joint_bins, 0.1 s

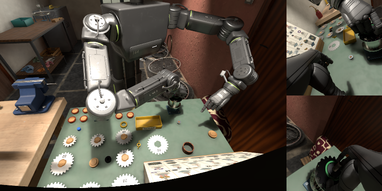R joints 57 28 -90 120 56 -53 22, 304 72 916, -20 6 -98, 26 97 1, 29, tips 12 12 91, 13 70 92, 6 38 54, -8 35 48, -18 35 44. L joints 82 44 -105 90 124 -55 -63, 468 131 930, -15 2 -99, 8 100 1, 60, tips 13 11 103, 13 -87 104, 5 -36 62, -9 -34 55, -18 -33 50. Torso joints 789. Base. Camera 637 -395 1404, -60 44 -66, 59 80 0

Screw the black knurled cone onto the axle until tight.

128 128 128 128 128 128 128 106 128 127 129 128 128 128 128 128 128 128 128 128 128 128 128 128 128 128 128 128 128 128 191 128 128 128 128 128 128 128 128 128 128 128 128 128 128 128 128 128 128 128
